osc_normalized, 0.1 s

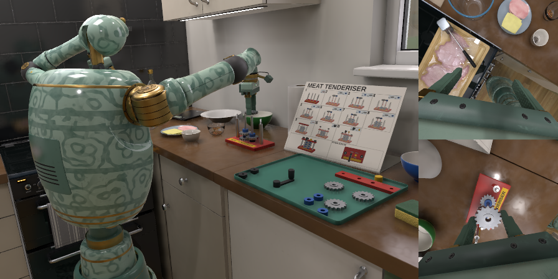R 633 -211 152, 0 0 -100, -96 -27 0, 54. L 336 330 284, 29 0 -96, 0 -100 0, 110. Base. Camera -594 -989 446, 74 61 -27, 62 -78 -6

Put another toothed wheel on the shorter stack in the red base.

[0.003, -0.001, -0.015, 0.000, 0.000, 0.000, 0.13, 0.000, 0.000, 0.000, 0.000, 0.000, 0.000, -1.00, 0.000, 0.000, 0.000]
